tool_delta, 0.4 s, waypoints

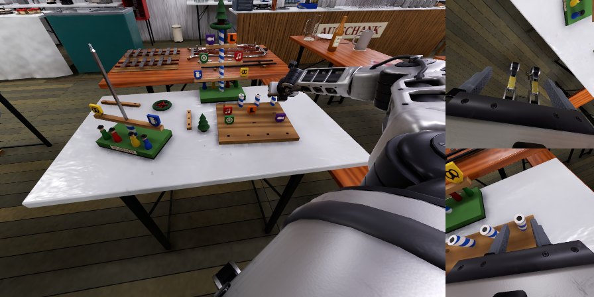R 245 365 712, 3 64 77, 100 0 -4, 45. L -306 97 120, 0 100 0, 79 0 61, 110. Base. Head -38 45. Camera 451, 0 71 71, 100 0 0

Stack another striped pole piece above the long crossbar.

R499501535500500499500 L500500500 B500500500 E501499
